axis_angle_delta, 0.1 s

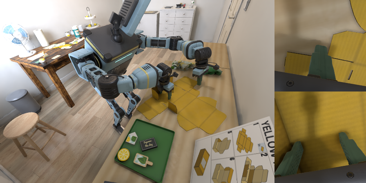R 542 3 16, 3 16 -99, 98 -17 0, 66. L 682 213 46, 15 0 -99, -17 -99 -2, 0. Base. Camera 836 -555 594, -53 54 -66, 75 66 -7

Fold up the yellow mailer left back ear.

right position: 0.1 0.0 -1.6; rotation: -0.40 -0.62 -0.68 0.3
left position: 0.3 0.2 -1.9; rotation: 0.51 0.76 0.41 0.2; gripper: 0.0
base: 0.0 0.0 0.0
